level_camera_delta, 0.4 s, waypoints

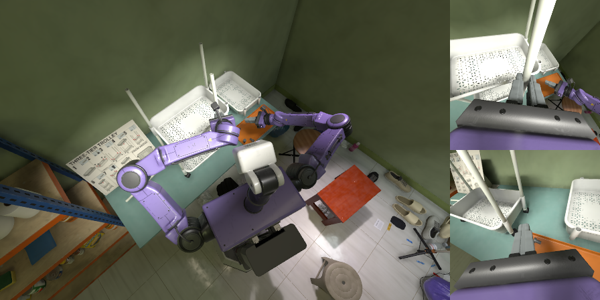R 116 1064 722, -85 45 27, 31 0 95, 0. L -43 721 510, -18 59 79, 97 -3 24, 13. Base. Camera 1259, -2 90 44, 100 2 0

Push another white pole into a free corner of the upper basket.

R500500500 L572497602531531506487 B500500500
